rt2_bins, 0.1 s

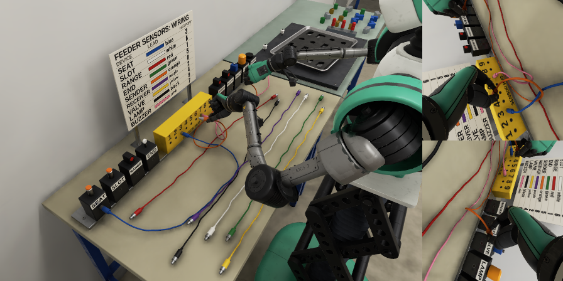R 557 -301 102, 63 -37 -68, 41 90 -11, 2, tips 15 34 124, 17 58 126, 6 45 63, -10 43 56, -22 42 51. L 556 11 104, 62 41 -67, -41 90 17, 2, tips 15 -35 124, 16 -59 126, 7 -45 63, -10 -43 56, -22 -42 51. Base. Camera 55 764 840, 40 -61 -69, -84 -55 -1

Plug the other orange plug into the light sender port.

0 128 134 128 127 129 141 255 128 128 128 128 128 128 128 128 128 128 128 128 128 128 128 127 112 129 129 129 114 255 128 128 128 128 128 128 128 128 128 128 128 128 128 128 128 128 128 128
